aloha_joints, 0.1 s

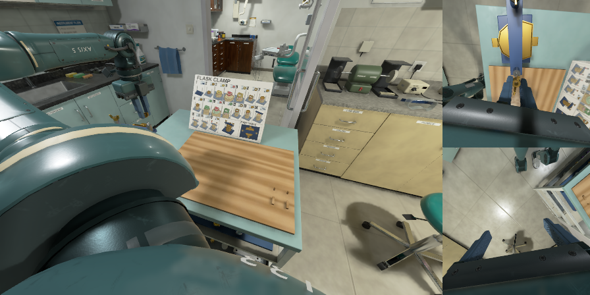R joints -20 138 36 111 -46 80 -139, 384 -244 326, 0 0 -100, 0 100 0, 110. L joints 53 124 -59 95 -70 87 87, 194 635 243, 0 0 -100, 93 36 0, 16. Torso joints 438. Base. Head 50 40. Camera 83 65 515, 49 59 -65, 77 -64 0
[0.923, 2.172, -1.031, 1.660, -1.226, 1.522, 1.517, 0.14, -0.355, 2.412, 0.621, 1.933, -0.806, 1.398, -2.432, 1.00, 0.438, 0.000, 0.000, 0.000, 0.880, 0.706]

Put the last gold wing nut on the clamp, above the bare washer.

[0.924, 2.171, -1.039, 1.663, -1.228, 1.515, 1.517, 0.07, -0.355, 2.412, 0.621, 1.933, -0.806, 1.398, -2.432, 1.00, 0.438, 0.000, 0.000, 0.000, 0.879, 0.706]
